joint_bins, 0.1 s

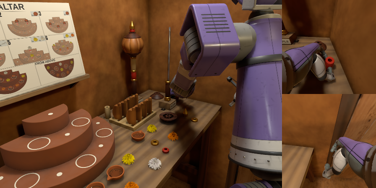R joints 63 50 -80 125 4 -94 140, 435 -183 69, 34 22 -91, 54 -84 0, 30, tips 16 16 107, 16 78 108, 6 43 74, -10 40 66. L joints 70 -2 -43 35 -21 -40 122, 719 62 17, 52 -39 -76, -60 -80 0, 17, tips 17 -24 106, 18 -67 107, 6 -44 74, -10 -40 65. Torso joints 441. Base. Camera -549 451 562, 92 -11 -37, -12 -99 -2

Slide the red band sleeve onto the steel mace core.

128 128 128 128 128 128 128 81 128 128 128 128 128 128 128 128 128 128 128 128 128 128 128 128 128 128 128 2 128 127 128 128 129 128 128 128 128 128 128 128 128 128 128 128
